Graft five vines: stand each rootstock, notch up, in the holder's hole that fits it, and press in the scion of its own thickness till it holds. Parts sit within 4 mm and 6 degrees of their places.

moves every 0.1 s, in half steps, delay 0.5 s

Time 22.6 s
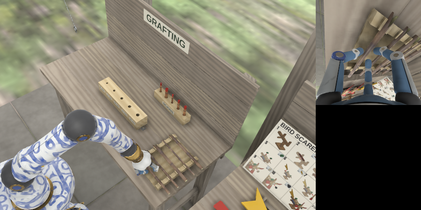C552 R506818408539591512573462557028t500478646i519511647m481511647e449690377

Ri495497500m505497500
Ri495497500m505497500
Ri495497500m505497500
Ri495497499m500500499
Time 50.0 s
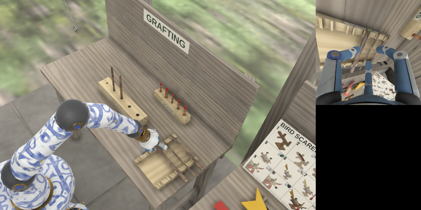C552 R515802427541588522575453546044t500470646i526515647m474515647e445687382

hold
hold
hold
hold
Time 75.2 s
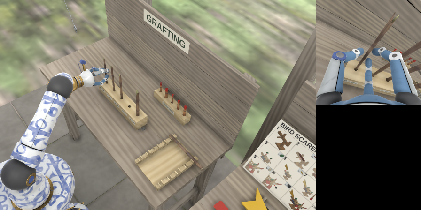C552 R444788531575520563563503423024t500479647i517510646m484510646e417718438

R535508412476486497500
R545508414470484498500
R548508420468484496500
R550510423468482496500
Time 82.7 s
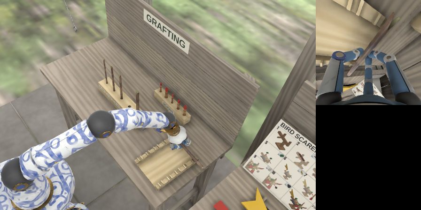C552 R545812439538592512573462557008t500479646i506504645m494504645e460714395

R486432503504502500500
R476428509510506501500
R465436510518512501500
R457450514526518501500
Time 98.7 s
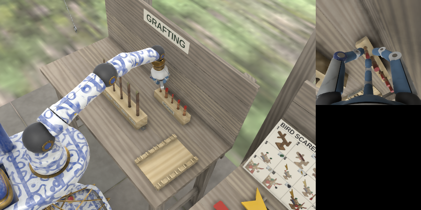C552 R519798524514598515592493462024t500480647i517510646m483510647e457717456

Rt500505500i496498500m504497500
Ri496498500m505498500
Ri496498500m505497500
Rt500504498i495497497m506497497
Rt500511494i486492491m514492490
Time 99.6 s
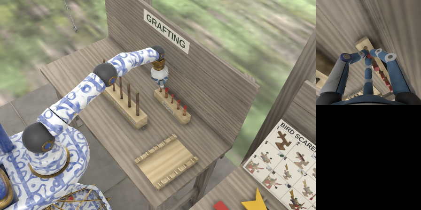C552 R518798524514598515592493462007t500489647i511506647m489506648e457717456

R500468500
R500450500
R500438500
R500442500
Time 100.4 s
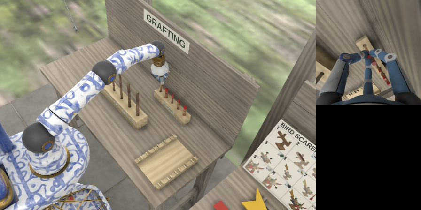C552 R518790524514598515592493462004t500491646i509505646m491505646e456714455

hold
R494474500i479487485m523489484
R486446499
R466432496500498500500
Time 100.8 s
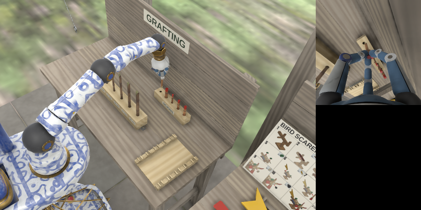C552 R518781524514598515592493462004t500491646i509506645m490504646e456710455

R446428495498496502500
R432424494498494502500
R426426492496494502500
R422428492496494502500
R420428494496494504500
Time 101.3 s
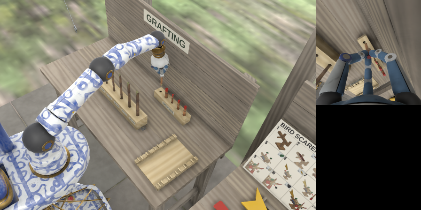C552 R517776524514598515592493462004t500491646i509505646m490505646e454706454

R422428492496494504500
R424428492496494502500
R420430492496494502500
R420436494496494504500
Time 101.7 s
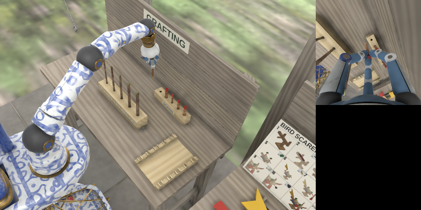C552 R503760523513598515594493466004t500491646i509505646m490505646e445689450

R420448494496494504500
R422464494498496502500
R428480492
R438494493
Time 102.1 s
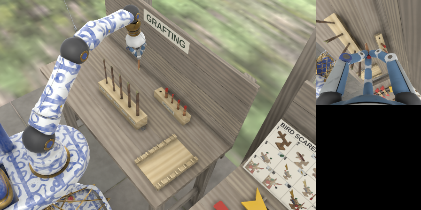C552 R485744521511599513595493470004t500491646i509505646m490505646e435677445

R454502496
R466504498i480486485
R482502499
R494500500
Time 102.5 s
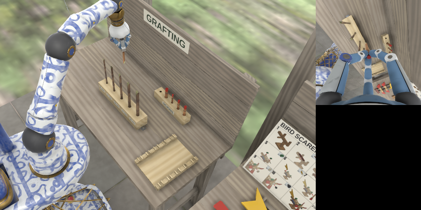C552 R468732520509599512596494474004t500491646i509505646m490505646e425669440

hold
hold
hold
hold
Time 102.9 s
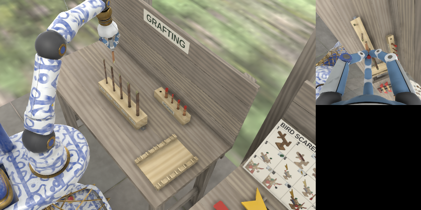C552 R456732519509599512596494474004t500491646i509505646m491505646e420665436

hold
R496510500
R494520500
R494522500500500502500
R494522500
R496520500
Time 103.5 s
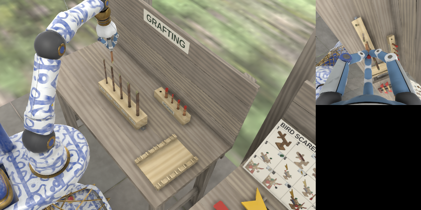C552 R456732519509599512596494474004t500491646i509505645m491505646e420665436

R498520500502500500500
R500522498
R500520500
R500520500
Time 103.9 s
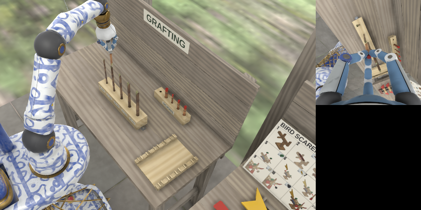C552 R454736519508599511597495474004t500491646i509505645m491505646e420665437

R500518500
R500514498
hold
hold
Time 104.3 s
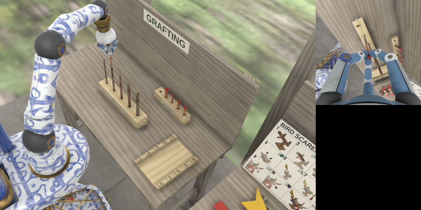C552 R454741519508599512597495474004t500491646i509505645m491505646e420665437

R500498500i478488484
R500488500
R502484502
R500484500
R500492500
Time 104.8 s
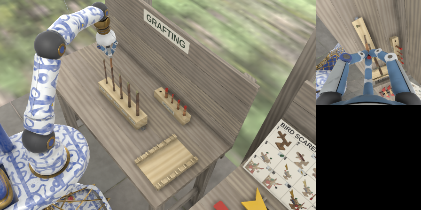C552 R454743519508599513597495474003t500491645i510504646m491505645e420665437

hold
hold
hold
R500506500500504500500
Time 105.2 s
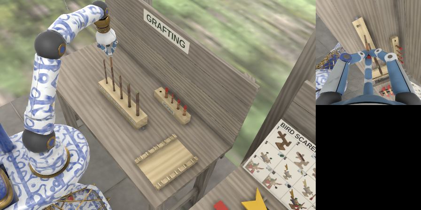C552 R454741519508599512597495474004t500491646i510504646m491505646e420665437

R500512500500508500500
R500512500500508500500
R500508500500506500500t500513493i483491489m517491490
R500504500500504500500t500504498i494497497m506497497
Rt500499500i501500500m499500500
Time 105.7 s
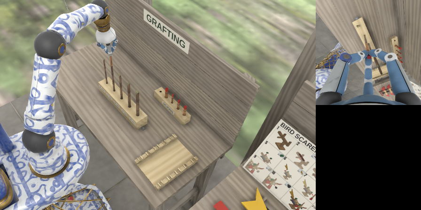C552 R454740519508599512597495474004t500491646i510504646m491505646e420665437

Rt500499500i501500500m499501500
Rt500498500i501501500m499501500
Rt500498499i501501499m499501499
Rt500497499i502502499m498501499
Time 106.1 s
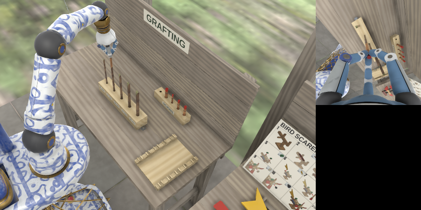C552 R454742519508599511595496469004t500491646i510504646m491505646e420666438

Ri503501500
Rt500498500i502501500m498501500
Rt500498501i501501501m498501501
R500496498t500495501i503503501m496502501
R500480500t500491501i506504501m493504501
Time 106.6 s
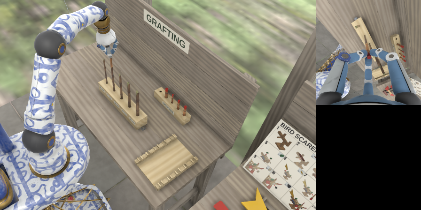C552 R454743519508599511595496468010t500488646i512506646m489506646e420666438

R502462500
R516448499
R536444498
R568470496500502498500i501501500
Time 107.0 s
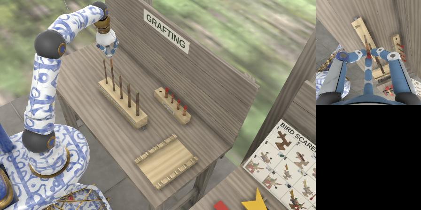C552 R454743519508599511595496468015t500485646i514507646m487508646e420666438

R592504495
R598532495502502498500
R596548493502504498500
R591558493502504498500
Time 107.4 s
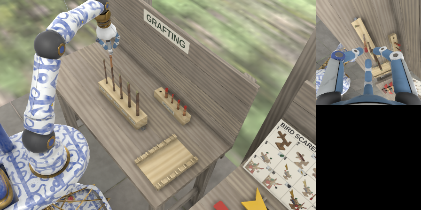C552 R456733519509599511595496468029t500477646i519511647m480511647e420665437

R586568495502502496500
R582574494502502496500
R578574494502502498500
R576576496504502496500
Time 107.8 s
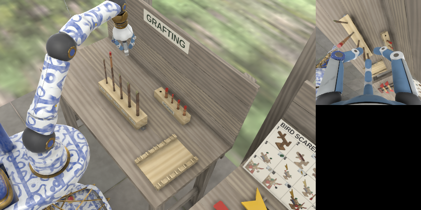C552 R476736518510599512594495467030t500477646i520511647m480511647e427669440

R574578496502504496500
R574578494502504496500
R574580496
R566576495502502498500
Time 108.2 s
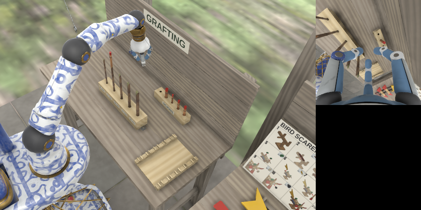C552 R495751516511599512593494465030t500477646i520511647m480511647e438678444

R558572497502502498500
R546564498
R534556498502500498500
R520544499
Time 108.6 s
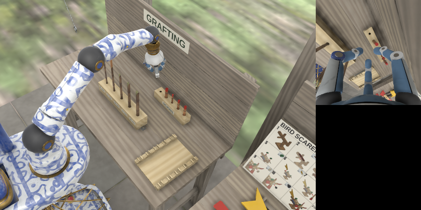C552 R513768515513598513592493462030t500477646i520511647m480511647e448690448

R508534500
R502518500
R500506500
R500500500
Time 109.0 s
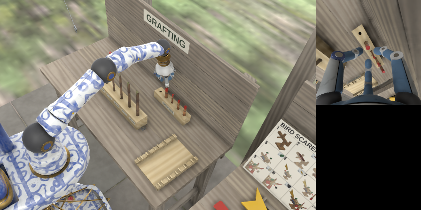C552 R525784514514598514592492462030t500477646i520511647m480511647e458705450

hold
hold
hold
hold
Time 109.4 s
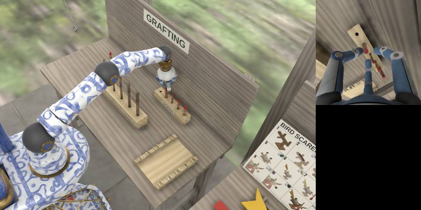C552 R526790514514598515592492461030t500477646i520512647m480511647e460710451

R496510500
R494522500
R496528500
R500526500
R500522500
R500516498
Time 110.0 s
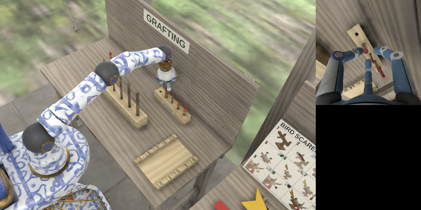C552 R526790514515598515592492461030t500477646i520512647m480511647e460710451

R500508498
R500502500
hold
Rt500505500i495497500m505498500
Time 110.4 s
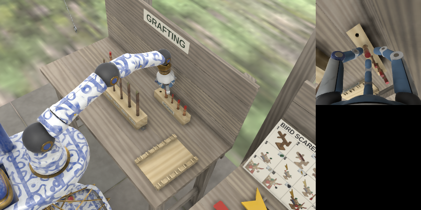C552 R526796515515598515592492461030t500477646i520511647m480511647e460712452

hold
Rm505497500
Rt500505500i495497500m505497500
Rt500505500i495497500m504497500
Ri495497500m505497500
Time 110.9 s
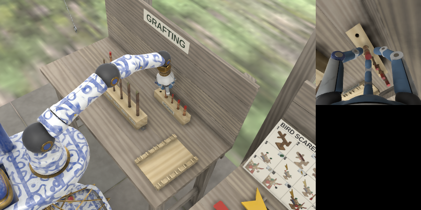C552 R526798514515598515592492461030t500477646i520511647m480511647e460713452

Rt500505500i495497500m505497500
Rt500504498i494497497m506496497
Rt500511494i485492490m515491490
Rt500517489i477487483m523487483
